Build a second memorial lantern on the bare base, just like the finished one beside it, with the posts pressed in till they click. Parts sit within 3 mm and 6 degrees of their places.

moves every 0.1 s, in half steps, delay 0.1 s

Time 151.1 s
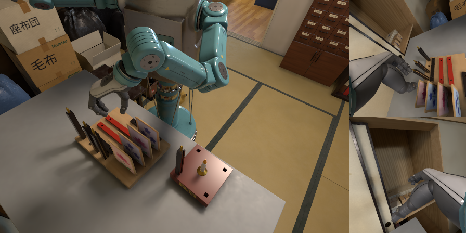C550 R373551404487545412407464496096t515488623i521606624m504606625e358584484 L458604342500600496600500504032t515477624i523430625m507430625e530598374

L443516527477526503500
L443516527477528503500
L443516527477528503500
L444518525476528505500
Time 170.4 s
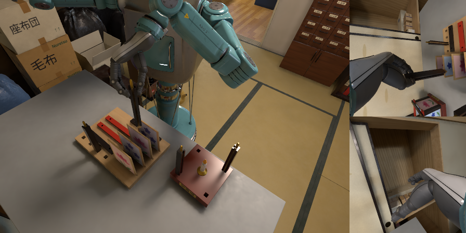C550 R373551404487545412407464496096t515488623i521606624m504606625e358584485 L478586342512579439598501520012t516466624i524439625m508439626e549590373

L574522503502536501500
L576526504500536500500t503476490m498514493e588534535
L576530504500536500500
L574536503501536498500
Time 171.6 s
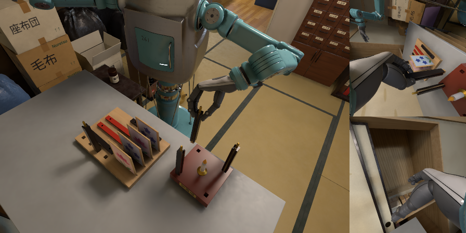C550 R373551404487545412407464496096t515488623i521606624m504606625e358584485 L523613345464579449583501444012t516466624i524438625m507439625e600599402

L525558501500512500500
L509538501e507496508
L502516501499502497500
hold
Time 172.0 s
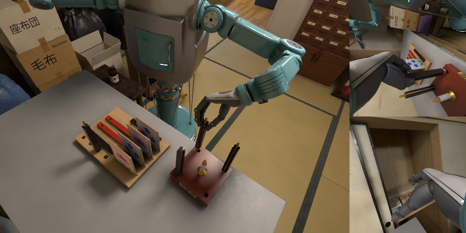C550 R373551404487545412407464496096t515488623i521606624m504606625e358584485 L527623345461579452578501437012t516466624i524438625m507439625e603598406

hold
hold
L503502499500502500500
L504502498500506500500
L502502497500508500500
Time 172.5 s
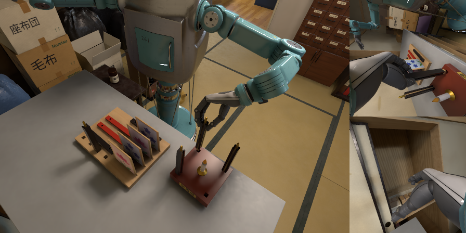C550 R373551404487545412407464496096t515488623i521606624m504606625e358584484 L528624345461579453577500436012t516466624i524438625m507439625e603598406

L502502497500508500500
L503504499
L503502499
L501504498
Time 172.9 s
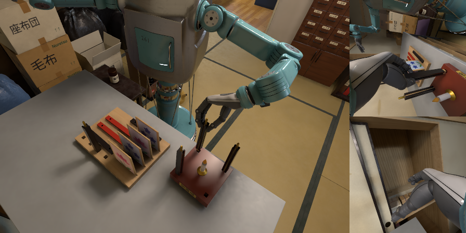C550 R373552404487545412407464496096t515488623i521606624m504606625e358584484 L528624345458579455574500433012t516466624i524438625m507439625e601601405

L500504500
L500508500
L500510500
hold
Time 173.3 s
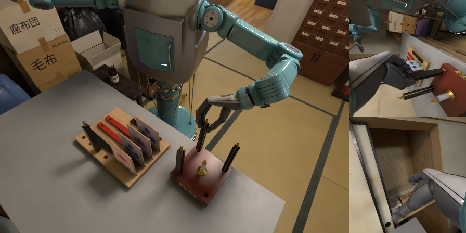C550 R373552404487545412407464496096t515488623i521606624m504606625e358584484 L528625345458579455574500433012t516466624i524438625m507439625e601601405

hold
hold
L500508500t503468485i497516494m498517491
L500516500t504467484i497517493m498518490
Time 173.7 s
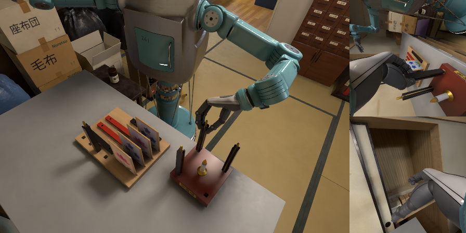C550 R373551404487545412407464496096t515488623i521606624m504606625e358584484 L528626345458579455574500433012t516466624i524438625m507439625e601601405

L500520500t504466484
L500518500
L499520502
L502526501
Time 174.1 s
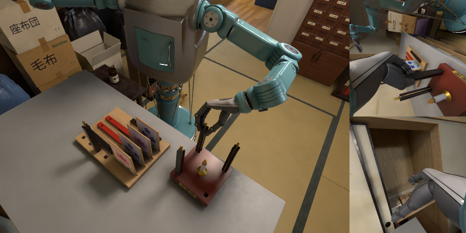C550 R373551404487545412407464496096t515488623i521606624m504606625e358584484 L528629344458578454574500433011t515466624i524439625m505440625e601602406

L502532497
L502538497t505466483i497516494m501518492
hold
hold
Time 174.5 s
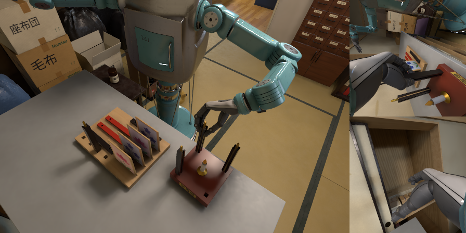C550 R373551405487545412407464496096t515488623i521606624m504606625e358584485 L528631345458578454574500433011t513465624i523439625m508439625e602603406

hold
L502514497t503482493i499508497m497509496
L502504497t499500500i500500501m499500500
L500502496t500501500i500499500m500499500
L500500496t500501500i500499500m501499500
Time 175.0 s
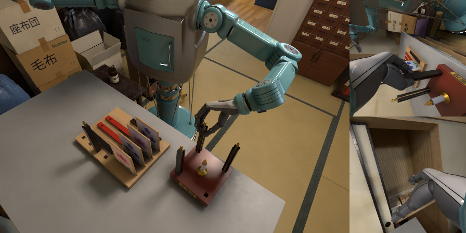C550 R373552404487545412407464496096t515488623i521606624m504606625e358584485 L528631345458579455574500433014t513466624i523437626m509437626e602603406

L501486498t500502500i500499499m500499499
L501470498t500503500i500498499m500499499
L500450500t501510500i500492500m499493499
L498440499i500490500m499492499
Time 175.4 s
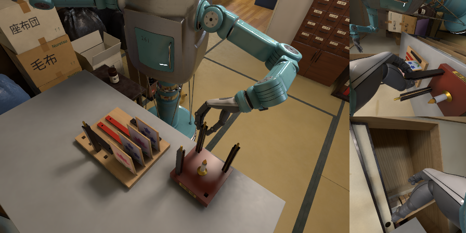C550 R373551404487545412407464496096t515488623i521606624m504606625e358584484 L528627345458579455574500433020t513469624i524434625m509434625e601602405

L493444500t501506500i500494500m498495500
L483456502t501502500i500500501m498499500
L458470501i500503500
L431482500500498500500i500503500m499501500
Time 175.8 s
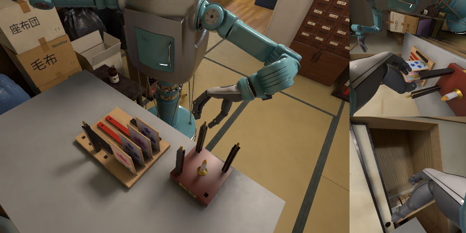C550 R373551404487545412407464496096t515488623i521606624m504606625e358584484 L526616345459579455574500433034t514476624i524427626m507428625e599601402

L409492501
L397496503500498500500
L391500502
L391502502500498500500
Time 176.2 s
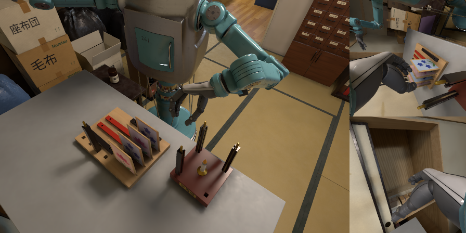C550 R373551404487545412407464496096t515488623i521606624m504606625e358584484 L506614345460579454575500434032t515477624i524430625m506429625e588607393

L391504502499496502500
L391504502
L391506502499498502500e422504467
L392506503500498500500
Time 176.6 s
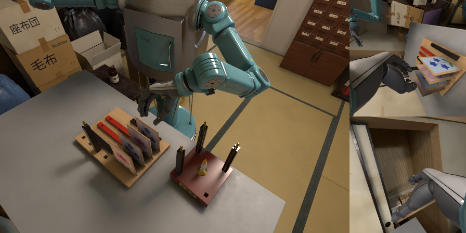C550 R373551404486545412407464496096t515488623i521606624m504606625e358584484 L482615345460579453576500435032t515477624i524430625m506429625e571611383

L392506503500498500500
L392508503500498500500
L391508502499496502500
L392508503
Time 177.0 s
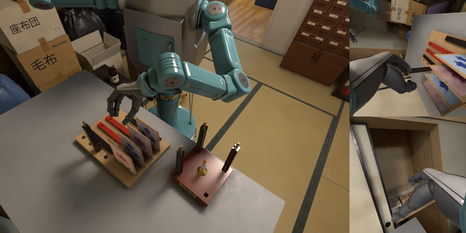C550 R373551404486545412407464496096t515488623i521606624m504606625e358584484 L459616345461579453577500436032t515477624i524430625m506429625e552611378

L397508503499498502500
L407508502500498500500
L427508499
L449506501499498502500
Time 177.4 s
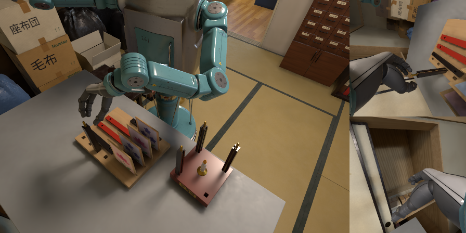C550 R373552404486545412407464496096t515488623i521606624m504606625e358584484 L438618346462579452578500438032t515477624i524430625m506429625e533609376

L475502499499498502500
hold
hold
hold
hold
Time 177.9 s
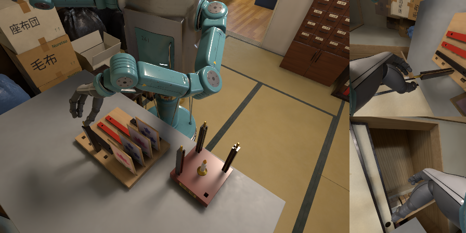C550 R373551404487545412407464496096t515488623i521606624m504606625e358584484 L433619346462579451579500439032t515477624i524430625m506429625e527608377

L500520500
L500540500t501499500i500502500m500502500
L500550500t501498500i500501500m500501500
L500548500t501491499i500504499m500504499
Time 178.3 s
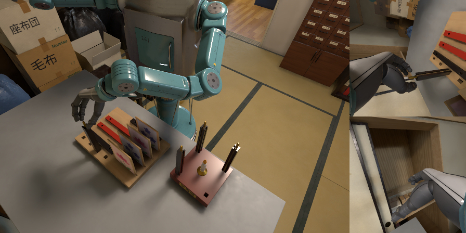C550 R373552404487545412407464496096t515488623i521606624m504606625e358584485 L433624346462579452579500439031t515476624i524431625m506430625e528611378

L500542500t500497500i500504500m500504500
L500532500t500498501
L500518500t500499501i500503501m500503501
Lt500497500i500504500m500504500
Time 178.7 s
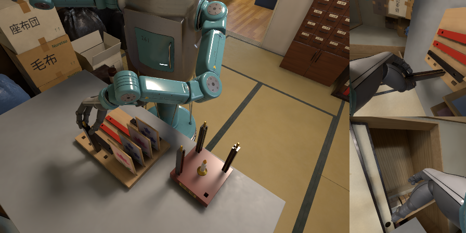C550 R373551404487545412407464496096t515488623i521606624m504606625e358584485 L433632346462579452579500438023t515472624i524434625m506434625e529615379

Lt500495500i500505500m500504500
Li500506500m500505500
Lt500501500i500505500m500504500
Lt500495498i500503499m500501499
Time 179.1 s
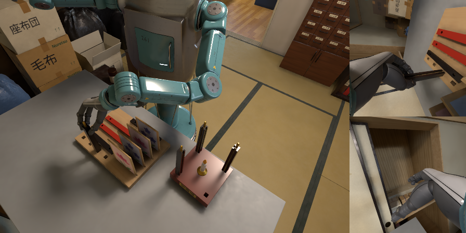C550 R373551404487545412407464496096t515488623i521606624m504606625e358584485 L433632346462579451579500438015t515469625i524439626m506439625e529616379

Lt501484495i499506497m500504497
Lt502474491i498509496m500508496
L500498500t503474490i498512495m499510495
L500486500m499511495
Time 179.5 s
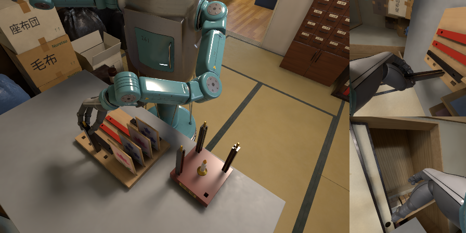C550 R373551404487545412407464496096t515488623i521606624m504606625e358584484 L433632346462579452579500438013t515467624i524440625m507439624e529616379

L500468500i498513495
L501452498
L503438495
L512426484
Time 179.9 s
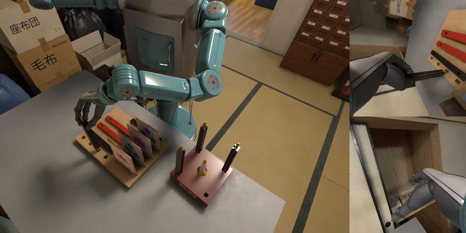C550 R373551404487545412407464496096t515488623i521606624m504606625e358584484 L433625345462579451579500438012t515467624i524440625m506439624e528613378

L520420473
L534422457
L547430446
L559444437
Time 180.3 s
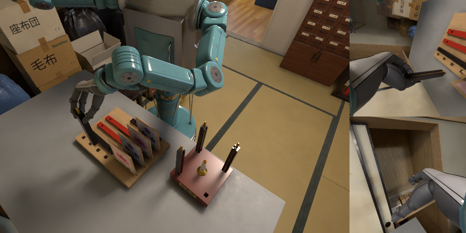C550 R373551404487545412407464496096t515488623i521606624m504606625e358584485 L438608338462579452579500438012t515467624i524440625m506439624e528603375

L568458431
L573472429
L578482432
L584490438500500500500
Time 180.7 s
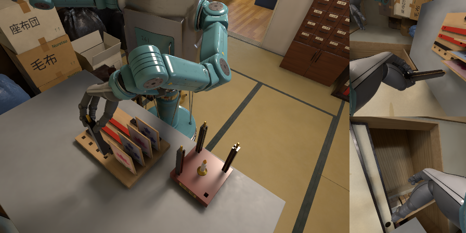C550 R373552404487545412407464496096t515488623i521606624m504606625e358584485 L453600324462579452579500438012t515467624i524440625m506439624e531595373

L589496441
L593504447
L594510453
L597516459
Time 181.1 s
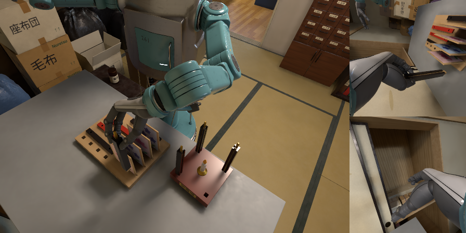C550 R373552404487545412407464496096t515488623i521606624m504606625e358584485 L473600312461579452578501438012t515466624i524440625m506439624e538590373

L599520465
L601524473e550496501
L600528479
L601532484
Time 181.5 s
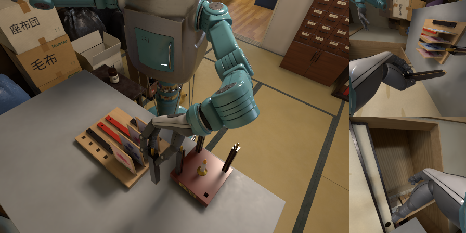C550 R373552404487545412407464496096t515488623i521606624m504606625e358584485 L494604305462579452579501438012t515466624i524440625m506439624e547589373

L600536491
L600538495
L597542500502500501500
L588548504
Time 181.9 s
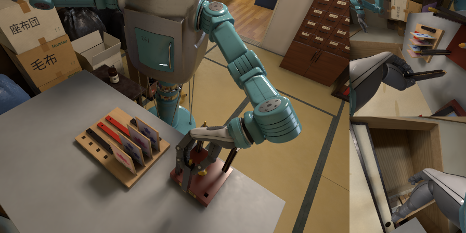C550 R373551404487545412407464496096t515488623i521606624m504606625e358584484 L516612303461579452579501438012t515466624i524440625m506439624e558592375

L578550505
L555544504
L530536504
L511522502
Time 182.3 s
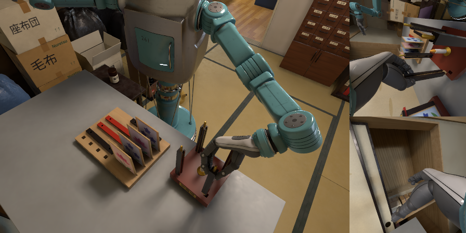C550 R373551404487545412407464496096t515488623i521606624m504606625e358584484 L530622305461579453578502438012t515466624i524440625m506439624e566596377

hold
hold
hold
L504500498500502500500
L505502496500504500500
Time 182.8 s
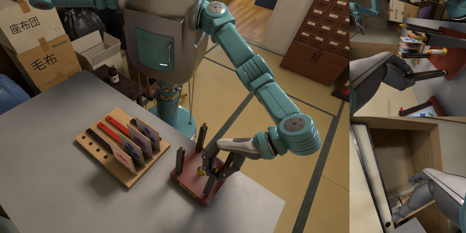C550 R373551404487545412407464496096t515488623i521606624m504606625e358584484 L531624305461579453579501438012t515466624i524440625m506439624e566597378

L504504498
L500504500500502500500
hold
L500504500
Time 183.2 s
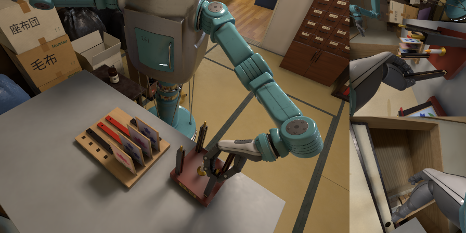C550 R373552404487545412407464496096t515488623i521606624m504606625e358584484 L531624304460579453577502436012t515466624i524440625m506439624e564596377

L500508500
L500510500
L500506500
hold
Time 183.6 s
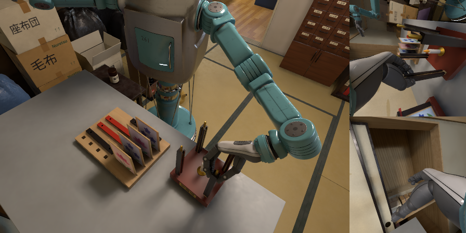C550 R373551404487545412407464496096t515488623i521606624m504606625e358584484 L531626304460579453577501436012t515466624i524440625m506439624e564596377

hold
L500508500t505472488i497516494m499513495
L500516500t505467484i496519492m499515493
L500520500m499516493
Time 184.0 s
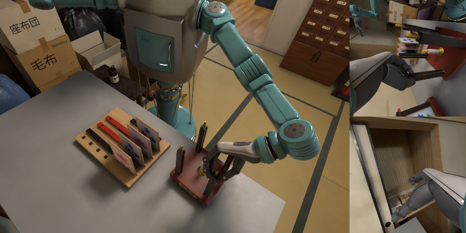C550 R373551404487545412407464496096t515488623i521606624m504606625e358584484 L531627304460579453577501436012t516466624i524440625m506439625e564597377

L500520500t505466484
L502520501t505467484
L503528499
L501534498
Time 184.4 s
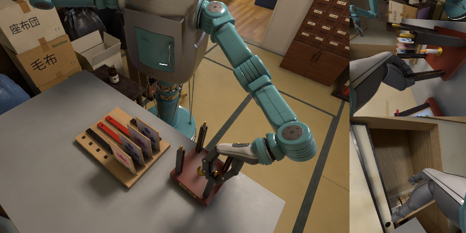C550 R373551405487545412407464496096t515488623i521606624m504606625e358584484 L531629304459578453577502436011t514466624i523440625m506439625e565598377

L501538498t506467484i498518493m499516492
L501534498
hold
hold
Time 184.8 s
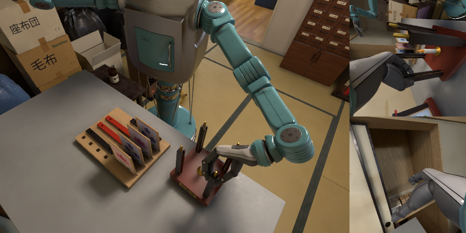C550 R373551405487545412407464496096t515488623i521606624m504606625e358584484 L531631304459578452577502436011t512466623i525440625m506439624e565599378

hold
L501514498t504482494i498509497m500508497
L501504498t501500500i499500500m500501500
L501502498t500501500i500499500m500499500
L501500498t500501500i500499500m500499500
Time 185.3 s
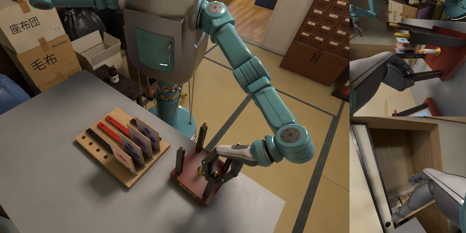C550 R373552404487545412407464496096t515488623i521606624m504606625e358584484 L531631304459579453577502436014t512468624i525439625m506438625e565599377

L501488498t500501500i500499500m500498500
L500470500t500502500i500498500m500498500
L497448501500498500500t501509500i500492500m500492500
L494432503500494500500t502508500i499492499
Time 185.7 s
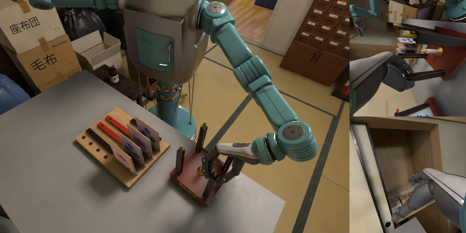C550 R373551404487545412407464496096t515488623i521606624m504606625e358584484 L531627304460579453577502436019t512470624i525436625m506435625e564598377

L480424507501488498500t502505500m500496500e522488506
L469422510501482498500t502502500i499498500
L462438513502476501500
L459456515502474501500
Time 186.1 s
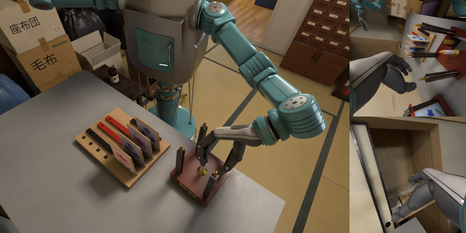C550 R373551404487545412407464496096t515488623i521606624m504606625e358584484 L527611306466579450584501445032t514476624i524429625m506430625e568595378

L456472516502472501500
L452480516500472500500
L449490517501470498500
L445496519503466499500t500498500i500502500m500502500
